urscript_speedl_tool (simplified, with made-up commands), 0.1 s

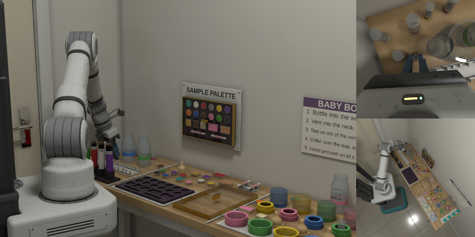R -255 587 2070, 30 93 22, 59 0 -80, 15. Base. Camera 613, 0 21 98, 100 0 0

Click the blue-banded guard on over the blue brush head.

speedl(in_tool([0.019, -0.002, -0.101, 0.03, 0.00, -0.08]), a=5)
rq_move(233)
set_base([0.000, 0.000, 0.00])
